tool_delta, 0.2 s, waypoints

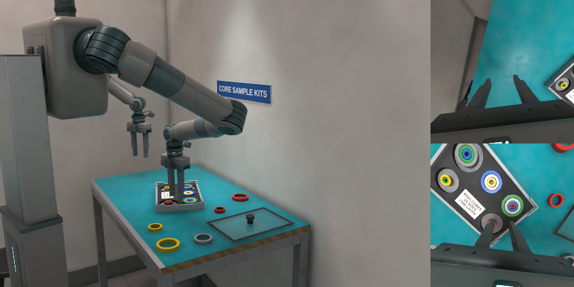R -165 551 1482, 1 100 0, 74 0 -67, 41. L -388 484 1891, 0 100 0, 84 0 -55, 64. Camera 612, 0 22 98, 100 1 0

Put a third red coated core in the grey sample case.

R532562497500500501500 L500501500
